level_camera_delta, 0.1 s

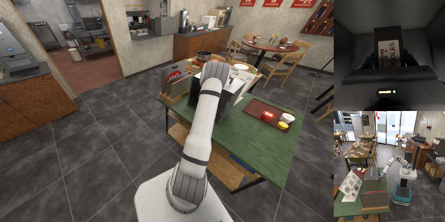R 370 648 734, 47 77 43, 68 0 -74, 76. Base. Head -25 45. Camera 713, 0 71 71, 100 0 0

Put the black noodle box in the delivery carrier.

R516505515500500500494 B500500500 E501500
